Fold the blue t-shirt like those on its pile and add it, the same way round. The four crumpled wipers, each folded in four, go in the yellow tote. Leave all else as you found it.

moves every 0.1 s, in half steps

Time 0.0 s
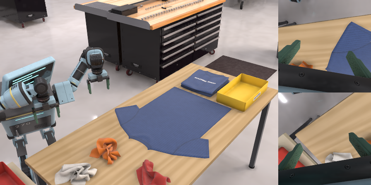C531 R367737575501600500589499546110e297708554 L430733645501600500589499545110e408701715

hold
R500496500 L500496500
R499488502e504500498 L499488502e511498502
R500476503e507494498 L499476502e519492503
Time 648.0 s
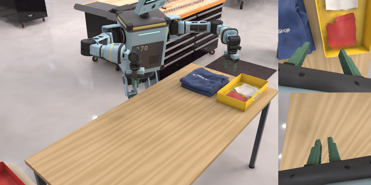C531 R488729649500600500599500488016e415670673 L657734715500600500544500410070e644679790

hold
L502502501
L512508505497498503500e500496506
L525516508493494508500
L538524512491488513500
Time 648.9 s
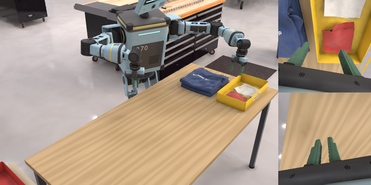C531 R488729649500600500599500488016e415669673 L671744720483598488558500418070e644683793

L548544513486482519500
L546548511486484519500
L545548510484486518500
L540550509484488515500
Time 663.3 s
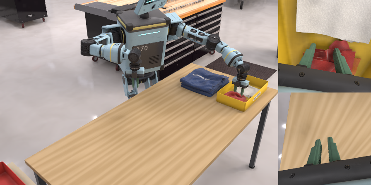C531 R488729649500600500599500488016e415670673 L679785711495600495569500427042e635702768

L500504500502500501520
hold
hold
hold
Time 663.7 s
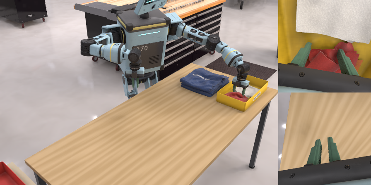C531 R488729649500600500599500488016e415670673 L679785711495600495569500427061e634702767

hold
hold
L499496502
L499486502
L500474503
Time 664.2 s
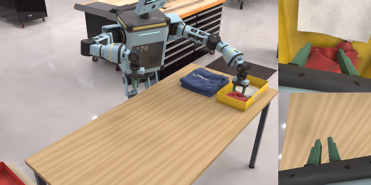C531 R488729649500600500599500488016e415670673 L679783711495600495568500427062e635701768

L500466506
L503462508
L503462508499500502500
L506460511491498508500
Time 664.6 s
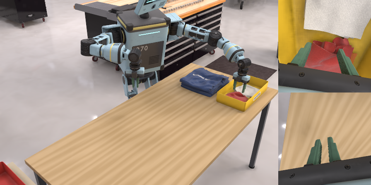C531 R488729649500600500599500488016e415670673 L679775713494600494569500427062e638696773

L511462515483496517500
L517462523479496521500
L520464528481496521500
L525466532483496520500
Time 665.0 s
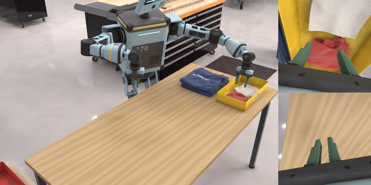C531 R488729649500600500599500488016e415670673 L683767718480596480571500429062e641694780

L526468531483498517500
L522474527487498512500
L515482519492498509500
L508492509495498506500
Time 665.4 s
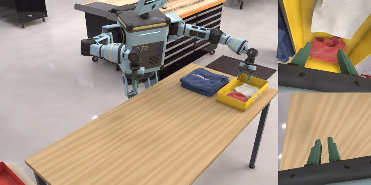C531 R488729649500600500599500488016e415670673 L687762723472592471572500431062e641694782

hold
L500500500500500500500
hold
L498502499501500498517
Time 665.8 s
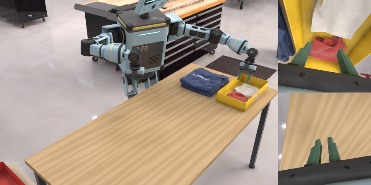C531 R488729649500600500599500488016e415670673 L687762723472591471572500431062e641695782

L495506490505500497500
L492510479508498494500
L484518464512498489500
L479526457516498485500
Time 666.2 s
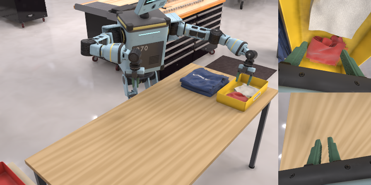C531 R488729649500600500599500488016e415670673 L685765718478595477573500431079e641694780

L480532456520496480500
L483536461520496480500
L488536468516498485500
L491534476512498489500
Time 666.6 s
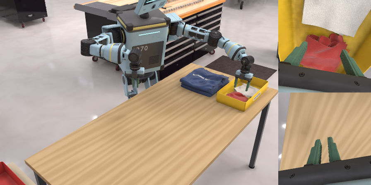C531 R488729649500600500599500488016e415670673 L681772710490599490574500433079e638695771

L492536482511500491500
L493536486509500492500
L498530490507500492500
L500522494505500494500
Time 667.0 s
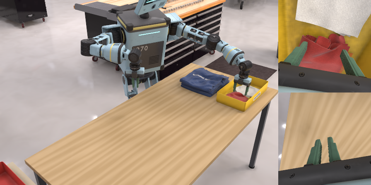C531 R488729649500600500599500488016e415670673 L680779707496600496575500433079e633699764

hold
hold
hold
L500500500
L500502500
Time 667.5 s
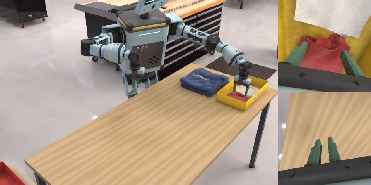C531 R488729649500600500599500488016e415670673 L680780707497600497575500433079e633700762

L500504500
L500508500
L500512500
L500516500
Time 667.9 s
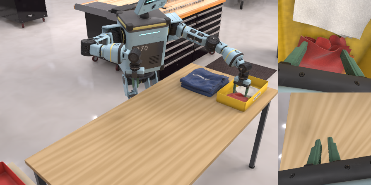C531 R488729649500600500599500488016e415670673 L680782707497600496574500433079e632701761

L500518500
L500518500
L500514497
L500510497
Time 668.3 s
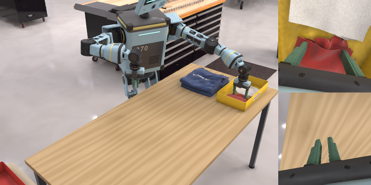C531 R488729649500600500599500488016e415670673 L680785707497600496574500433079e629704758

hold
hold
hold
L496504505500500500515
L492504509
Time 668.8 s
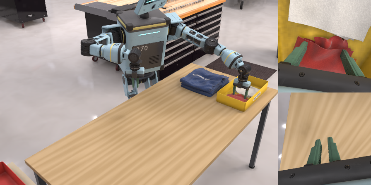C531 R488729649500600500599500488016e415670673 L680785707497600496575500433079e629704759

L493504508
hold
hold
hold
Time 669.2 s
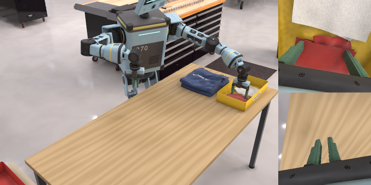C531 R488729649500600500599500488016e415670673 L679785708497600496575500433093e632703762

hold
L496504505500500500516
L491504508
hold
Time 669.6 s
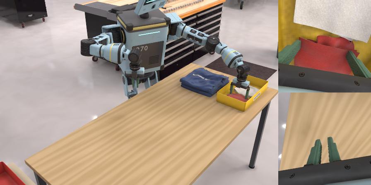C531 R488729649500600500599500488016e415670673 L678785709497600496575499433109e633702765

hold
L499502502502500501497
L499502502502500501490
hold
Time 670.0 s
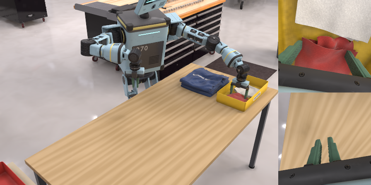C531 R488729649500600500599500488016e415670673 L678785709497600496575499433100e633702765

L499502502502500501509
hold
hold
hold
hold
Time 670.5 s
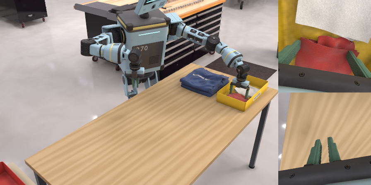C531 R488729649500600500599500488016e415670673 L678785709497600496575500433108e633702765

L499494502
L497486503
L500474503
L502464504
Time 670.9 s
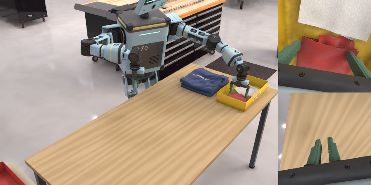C531 R488729649500600500599500488016e415670673 L678783709497600496575500433109e635700767

L502460504
L502462504
L505454507496500505500
L509448511492500509500
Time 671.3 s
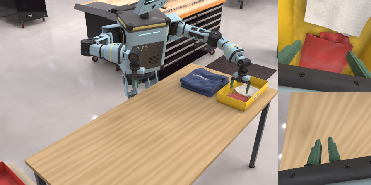C531 R488729649500600500599500488016e415670673 L679774710496600495575500433109e638695771

L515442516488500511500
L518444522488500511500
L523442525488500511500
L524446527491500511500
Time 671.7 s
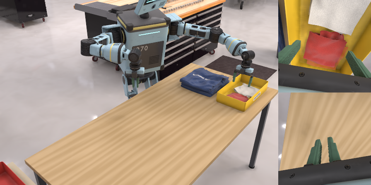C531 R488729649500600500599500488016e415670673 L682761715488598487575500433109e641690779

L520456523493500508500
L512470516495500506500
L506484508
hold
